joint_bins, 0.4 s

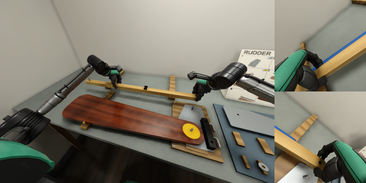R joints 78 47 -68 103 49 -77 54, 583 -164 87, 0 0 -100, 100 0 0, 25, tips 15 27 124, 24 67 125, 6 67 125, -10 43 56, -22 42 50. L joints 47 53 -26 102 48 -79 25, 577 313 86, 0 0 -100, -100 0 0, 25, tips 15 -26 124, 23 -66 125, 6 -66 125, -10 -43 56, -22 -41 51. Torso joints 239. Base. Head 17 33. Camera 144 26 441, 73 25 -64, 29 -96 -4

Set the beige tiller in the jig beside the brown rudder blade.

124 136 129 150 125 119 141 26 128 128 128 128 128 128 128 128 128 128 128 128 128 128 128 114 141 137 143 136 130 131 26 128 128 128 128 128 128 128 128 128 128 128 128 128 128 128 128 128 128 128 128 128
